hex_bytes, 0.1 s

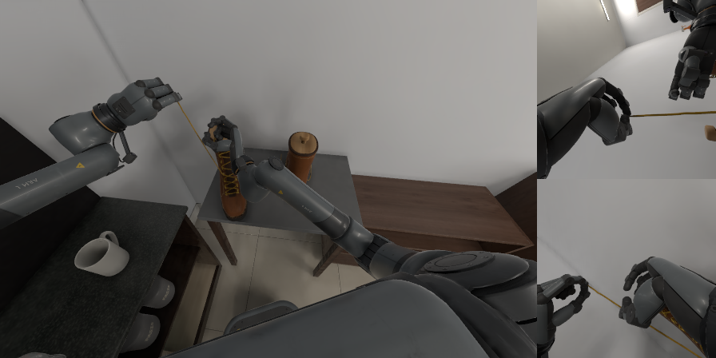R -178 301 441, -94 -18 29, 33 -24 91, 2, tips 17 33 107, 25 60 108, 6 44 75, -13 40 66. L -235 210 455, 48 11 87, -73 60 33, 0, tips 17 -40 108, 24 -51 109, 6 -45 65, -13 -42 58. Base. Camera 631, 0 76 65, 100 0 0

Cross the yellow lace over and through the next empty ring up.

81780481180E81B80BF918008008008008008008008008008008008007D77DC7FE80B804820FFF800800800800800800800800800800800800800800800
